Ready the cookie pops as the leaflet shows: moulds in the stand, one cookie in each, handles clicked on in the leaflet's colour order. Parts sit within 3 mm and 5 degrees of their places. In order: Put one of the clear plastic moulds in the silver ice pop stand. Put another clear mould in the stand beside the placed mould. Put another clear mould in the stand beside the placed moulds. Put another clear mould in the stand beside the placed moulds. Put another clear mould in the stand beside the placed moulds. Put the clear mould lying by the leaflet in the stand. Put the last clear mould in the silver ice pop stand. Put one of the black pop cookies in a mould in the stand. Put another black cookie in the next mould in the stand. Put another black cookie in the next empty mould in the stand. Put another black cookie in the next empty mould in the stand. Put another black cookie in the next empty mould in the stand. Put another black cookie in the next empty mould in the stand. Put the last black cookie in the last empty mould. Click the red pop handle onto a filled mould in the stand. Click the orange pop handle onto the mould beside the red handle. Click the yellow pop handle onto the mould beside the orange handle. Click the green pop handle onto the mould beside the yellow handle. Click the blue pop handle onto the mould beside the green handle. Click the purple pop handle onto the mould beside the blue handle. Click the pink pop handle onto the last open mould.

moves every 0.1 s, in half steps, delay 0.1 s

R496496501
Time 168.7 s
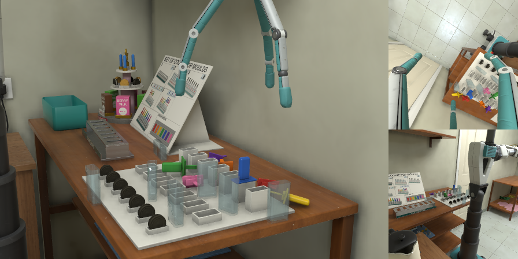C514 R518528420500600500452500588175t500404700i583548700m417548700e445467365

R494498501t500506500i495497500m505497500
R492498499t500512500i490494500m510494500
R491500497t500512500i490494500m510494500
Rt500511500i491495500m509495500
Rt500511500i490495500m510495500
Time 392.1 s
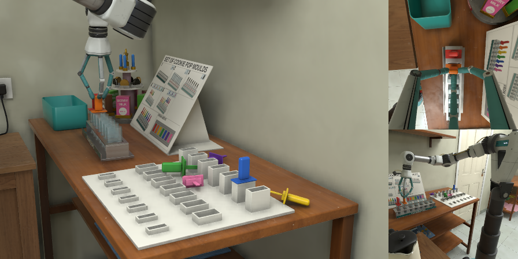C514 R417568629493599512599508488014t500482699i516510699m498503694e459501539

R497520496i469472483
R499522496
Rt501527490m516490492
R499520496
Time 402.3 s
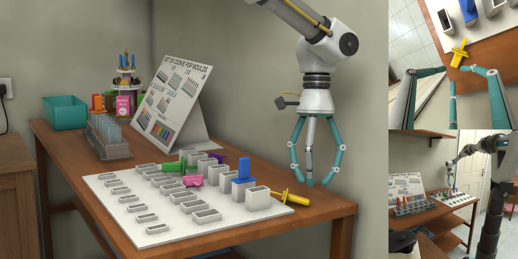C514 R565590490497598482546517587042t500473700i524514699m476513699e493472471

R498496498499548494500
hold
R494496499500510498500
hold
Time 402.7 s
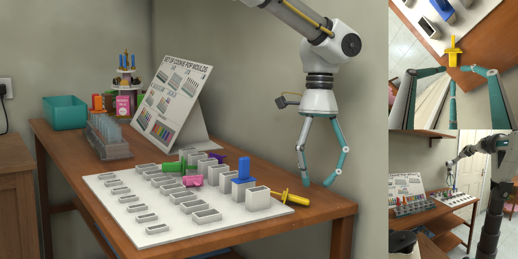C514 R565590490495598483569516571042t500473700i524514699m476513699e493475472

hold
hold
R491498497
R489500498
R486502498498500500500
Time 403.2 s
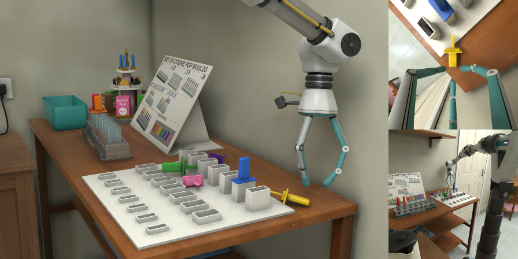C514 R565590490496598483569515571042t500473700i524514699m476513699e493474472

R484506499
R485518496
R487530492
R490536489
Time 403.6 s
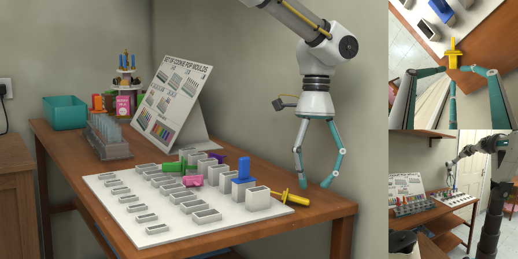C514 R563592490496598482569516571042t500473700i524514699m476513699e493474472

R492536489500500500500t500503500i498499500m502499500
R492528491t500508500i493496500m507497500
R493520493t500511500i490494500m510495500
Rt500505500i491495500m509495500
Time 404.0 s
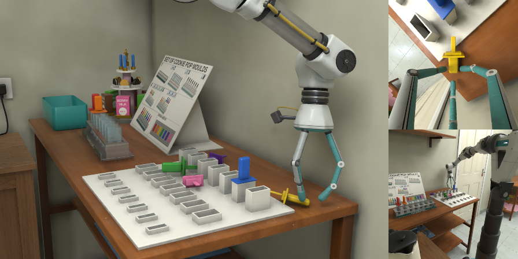C514 R563599489495598482569516571036t500477700i522512699m478512699e493480473

Rt500499500i501500500m503498500
Rt500504499i497498499
Rt500509497i492495497m505497498
Rt500513496i487491495m511494496
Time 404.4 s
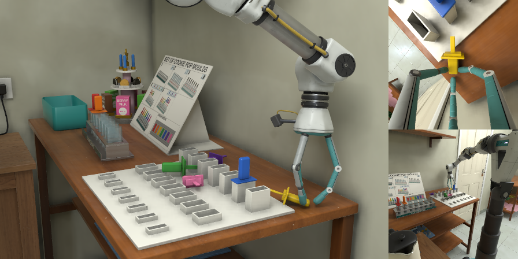C514 R563600489495598482569516571026t500479700i518511700m486508699e492481473

Rt500513496i486490495m511494496
Ri487487495
Rm505497498
Ri488487495
Rm505498498
R494490501502500498500
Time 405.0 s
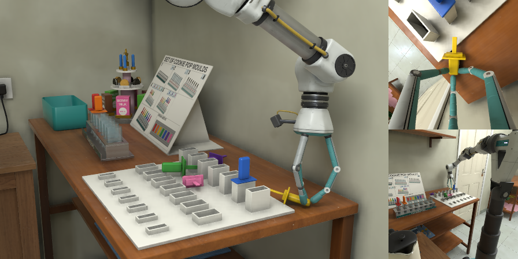C514 R563601489495598482569516571019t500482699i516512699m492505697e492481473

R495486507505500495500i489486495
R499484518510502488500
R501490528515504481500
R501498528515504481500
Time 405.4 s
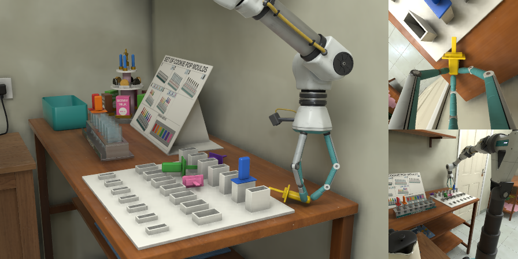C514 R563599491500599486570511571019t500482699i516512699m492505697e493477472

R499506520512504488500i489485495
hold
Rt500508498i491489496m504499499
Rt500503500i497496499m501500500
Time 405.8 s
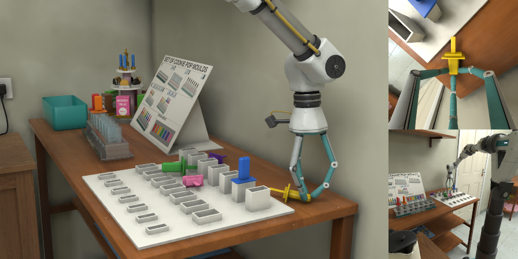C514 R565601495506599492572501570019t500482699i517511699m492505697e493472470

Rt500499500i500501500m499500500
R496496499i501501500m498501500
Rt500498499m498501500
Ri502501499m497502500
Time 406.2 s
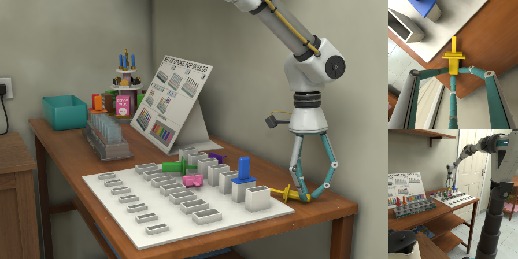C514 R565601495506599492572501570022t500480699i518513700m491506697e493472470

Rt500494500i505502500m493504501
Rt500494501i505502500m490506502
Rt500496501i503500500m490505502
Ri501499500
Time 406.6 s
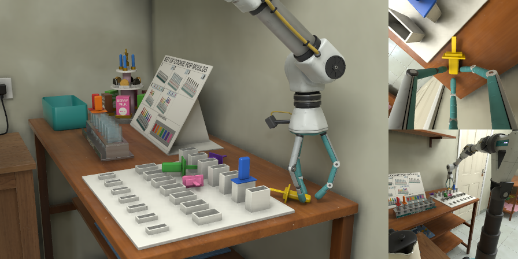C514 R565601495506599492572501570036t500474699i522515699m482511698e493472470

Rm496502501
hold
hold
R494486499
R494474501t500499500i501500500m499501500
